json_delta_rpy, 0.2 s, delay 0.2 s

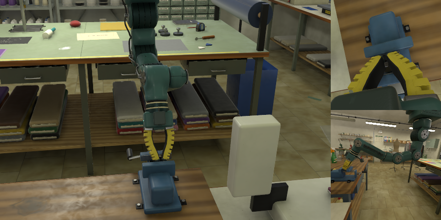R 575 -11 97, 50 0 -86, 0 -100 0, 3. Base. Camera 1467 -145 656, -90 15 -41, 16 99 1

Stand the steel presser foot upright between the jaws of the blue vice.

{"arm": {"position": {"x": 0.5, "y": 0.1, "z": 0.6}, "grip": 0.35}}
